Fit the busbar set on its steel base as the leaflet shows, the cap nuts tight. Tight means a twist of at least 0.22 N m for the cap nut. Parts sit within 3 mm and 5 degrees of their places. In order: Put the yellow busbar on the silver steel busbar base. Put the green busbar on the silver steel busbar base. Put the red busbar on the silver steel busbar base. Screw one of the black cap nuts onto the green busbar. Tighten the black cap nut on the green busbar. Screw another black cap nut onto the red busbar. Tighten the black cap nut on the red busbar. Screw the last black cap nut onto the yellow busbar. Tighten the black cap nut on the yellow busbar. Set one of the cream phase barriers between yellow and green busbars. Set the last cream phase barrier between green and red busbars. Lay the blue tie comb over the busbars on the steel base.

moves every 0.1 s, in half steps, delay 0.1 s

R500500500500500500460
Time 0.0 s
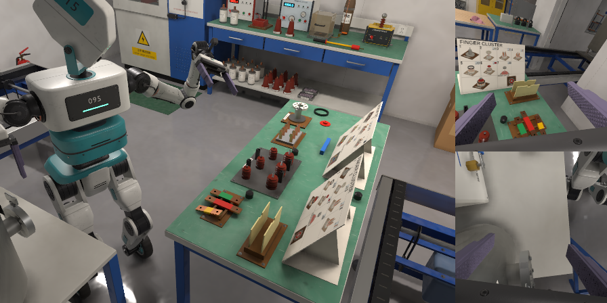C534 R344662442500600500571500570128e273609464 L507631565541533415427456448128e461679641

R507494507500500500460
R516486521500500500460
R526478533
R533472541500500500460
R537468543500500500460
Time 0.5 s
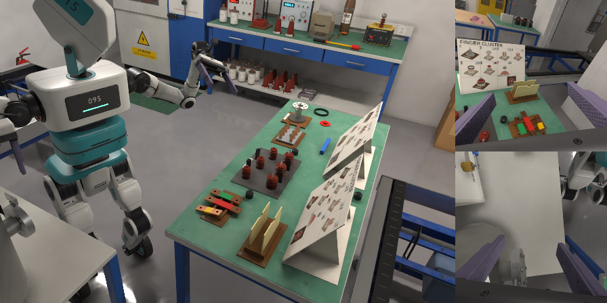C534 R349658448500600500571501570084e277601465 L507631565541533415427456448128e461679641

R539468544500500498460
R538468546
R538470546502500498500
R533472541
R528476534
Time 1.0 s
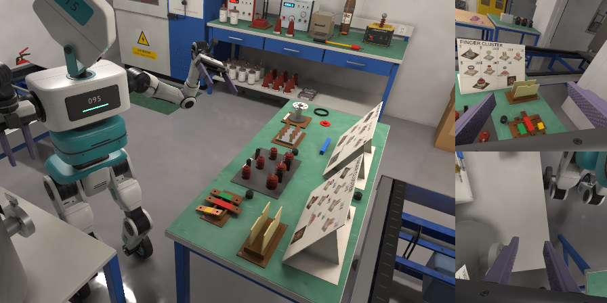C534 R359649460500600500571501570044e285588470 L507631565541533415427456448128e461679641

R518484522
R508492510
hold
hold
hold
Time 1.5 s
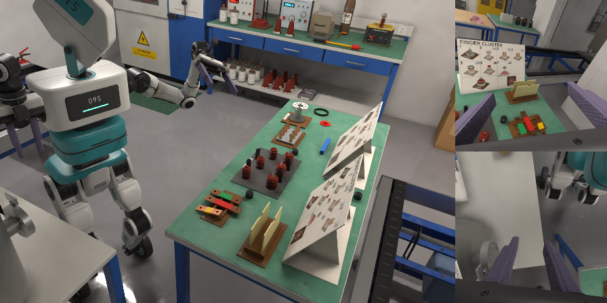C534 R362647463500600500571500570044e287585471 L507631565541533415427456448128e461679641

R500506500 L500506500
R500520500e501514506 L500518500e500518500
R500536500e501532506 L500534500e502534500
R500546500e500544502 L500548500e498546500
R500552500e498544498 L500552500e494552497
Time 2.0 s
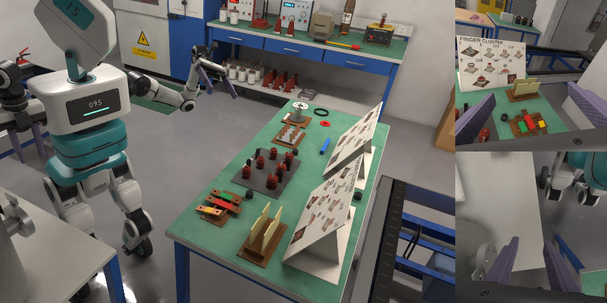C534 R362654463500600500571500570044e287591471 L507638565541533415427456448128e460686641

R500546500e500542498 L500546500e496546497
R500538500e500540500 L500540500e500540500
R500534500e500540502 L500536500e504536503
R500528500e501536504 L500526500e508528503
Re502520502 L500510500
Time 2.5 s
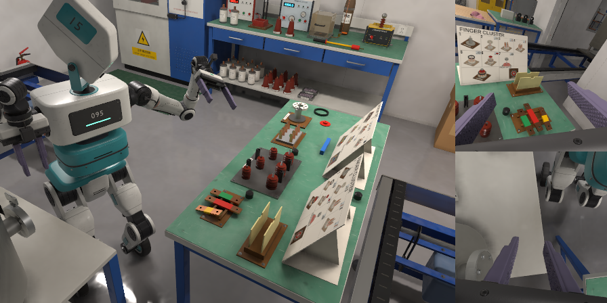C534 R362665463500600500571500570044e287602472 L507649565541533415427456448128e461697641

L500502500
hold
hold
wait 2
L500502498
L501502496500500502500
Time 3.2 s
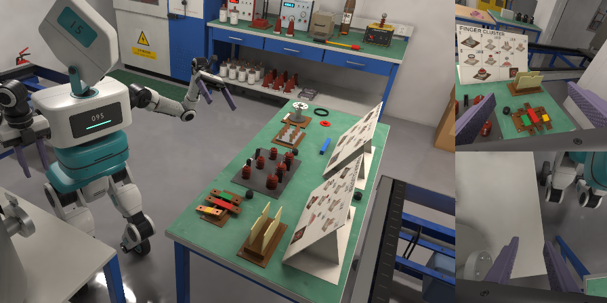C534 R362665463500600500571500570044e287603472 L507649565541533415427456448128e461697641

L501504492499500504500
L501508486499502504500e506502491
L502510480499502506500e509504485
L502512476499502508500e509506485
L501514474501502508500e511504486
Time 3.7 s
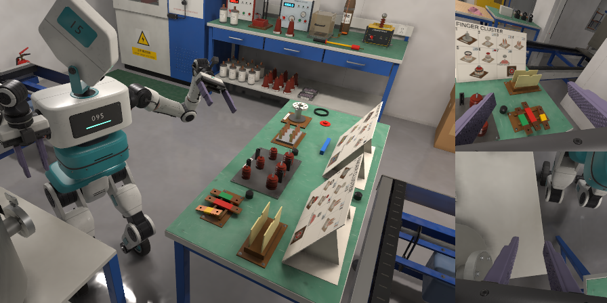C534 R362665463500600500571500570044e287603472 L507651562538534414428453449128e462698639

L500516467500502510500e513502484
L499518461500502510500e514502480
L498520457500504512500e514504478
L496520453500504512500e517504475
L495522450502504513500e519502473
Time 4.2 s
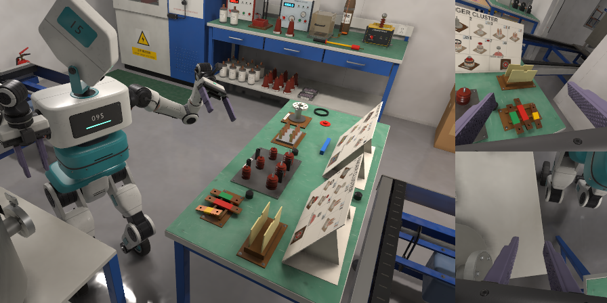C534 R362665463500600500571500570044e287603472 L507656551532538413432446451128e466699633

L490522445504504513500e520500471
L486524441504504513500e520500469
L483524436504506513500e520500467
L481524436504506513500e521498465
L478524433506504511500e523496464
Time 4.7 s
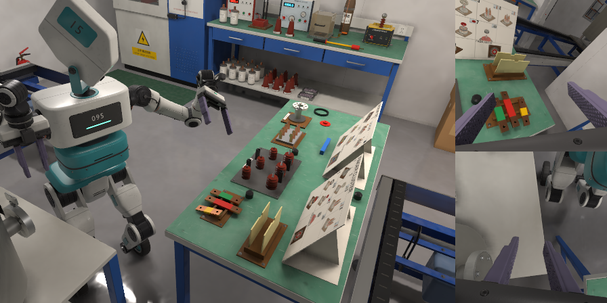C534 R362665463500600500571500570044e287603472 L504662537524544414436440452128e471698627

L474526432508504510500e523492462
L470526431508504510500e523490462
L468528433508504510500e521488461
L466528433511504508500
L463528434511504504500
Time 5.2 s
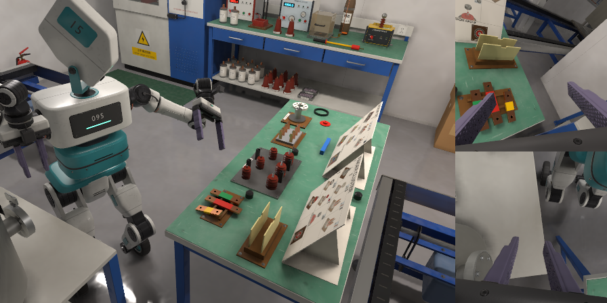C534 R362665463500600500571500570044e287603472 L497669518516553417441438449128e477695616

L461530438512502502500e521480461
L460532442512502500500e521474465
L463532446512502500500e519472463
L464534451514500499500e520470467
L465536457515498495500e519468465
